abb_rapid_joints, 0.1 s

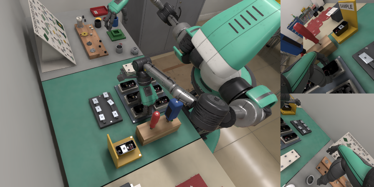R joints 137 101 -73 109 103 -94 -3, 435 -454 1001, 1 0 -100, 97 25 1, 93, tips 16 -7 124, 24 101 125, 6 101 125, -10 40 66, -21 39 59. L joints 136 -1 -105 87 111 -109 172, 477 -44 830, 0 -9 -100, -1 -100 9, 36, tips 15 -21 124, 23 -72 125, 6 -72 125, -10 -42 56, -22 -42 51. Torso joints 89. Base. Camera 775 337 1584, -35 -49 -80, -89 45 11
T_ROB_R: MoveAbsJ [136.9,101.5,-73.2,109.3,102.7,-93.7,-2.5], vmax, fine, tool0;
T_ROB_R: g_MoveTo 93.0;
T_ROB_R: Set_thumb [15.6,-7.3,124.2];
T_ROB_R: Set_index [23.8,100.9,125.3];
T_ROB_R: Set_middle [6.4,100.5,125.1];
T_ROB_R: Set_ring [-9.7,39.8,65.9];
T_ROB_R: Set_little [-21.2,39.0,59.3];
T_ROB_L: MoveAbsJ [135.7,-1.4,-104.9,87.1,111.2,-108.8,171.7], vmax, fine, tool0;
T_ROB_L: g_MoveTo 35.9;
T_ROB_L: Set_thumb [14.9,-20.9,124.2];
T_ROB_L: Set_index [23.3,-71.8,125.1];
T_ROB_L: Set_middle [6.0,-71.8,125.2];
T_ROB_L: Set_ring [-10.0,-42.0,56.0];
T_ROB_L: Set_little [-21.9,-41.9,51.0];
Set_torso [89.3];
Set_base [0.0,0.0,0.0];

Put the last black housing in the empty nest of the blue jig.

T_ROB_R: g_MoveTo 93.4;
T_ROB_R: Set_thumb [15.5,-7.9,124.0];
T_ROB_R: Set_middle [6.4,100.7,125.1];
T_ROB_R: Set_ring [-9.7,39.8,66.3];
T_ROB_R: Set_little [-20.7,39.6,58.6];
T_ROB_L: g_MoveTo 36.1;
T_ROB_L: Set_thumb [14.9,-19.9,124.2];
T_ROB_L: Set_index [23.3,-72.8,125.0];
T_ROB_L: Set_middle [6.0,-72.8,125.2];
T_ROB_L: Set_ring [-10.5,-41.5,56.6];
T_ROB_L: Set_little [-21.2,-41.1,51.6];
Set_base [0.1,-0.1,0.0];
